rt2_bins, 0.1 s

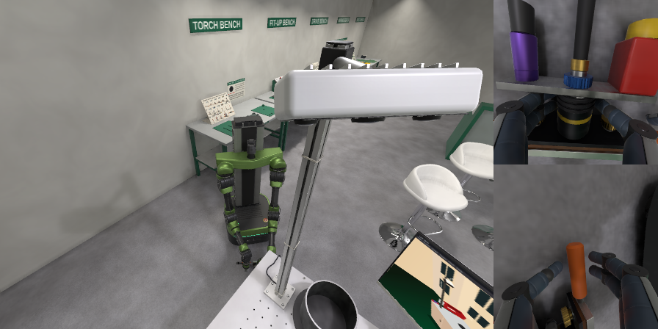R 421 -111 34, -47 5 -88, -87 13 47, 37, tips 0 -28 146, 12 27 147, -12 27 147. L 489 16 25, -8 0 -100, -13 -99 1, 54, tips 0 36 145, 12 -35 147, -12 -35 147. Base. Camera 1374 -301 1866, -79 16 -59, 19 98 1

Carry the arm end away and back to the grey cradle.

0 128 128 128 128 128 128 202 128 128 128 128 128 128 128 128 128 128 128 128 128 128 128 166 128 128 128 128 128 128 128 128 128 128 128 128
